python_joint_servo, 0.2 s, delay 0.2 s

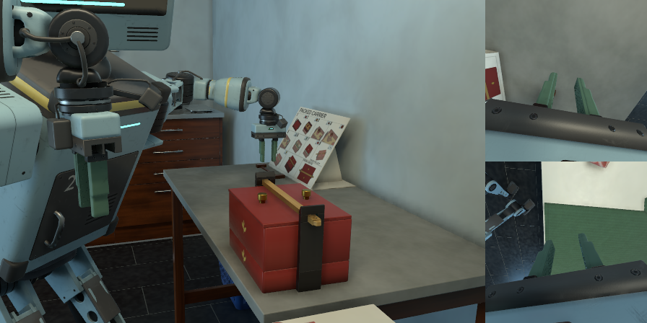R joints 6 124 36 116 122 -85 -20, 411 -337 291, 1 0 -100, 88 -48 1, 41. L joints 96 114 -76 99 98 -84 -63, 254 672 139, 0 -1 -100, -75 -66 0, 30. Torso joints 401. Base. Camera 836 -780 479, -41 88 -22, 91 43 1
right.servo_j([0.099, 2.157, 0.625, 2.020, 2.128, -1.478, -0.355])
right.gripper.move(0.041)
left.servo_j([1.680, 1.988, -1.330, 1.725, 1.706, -1.459, -1.101])
left.gripper.move(0.030)
torso.move(0.401)
base.move(0.000, 0.000, 0.000)

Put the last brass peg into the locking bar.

right.servo_j([0.097, 2.158, 0.625, 2.021, 2.127, -1.476, -0.355])
left.servo_j([1.702, 1.970, -1.452, 1.461, 1.730, -1.395, -1.365])
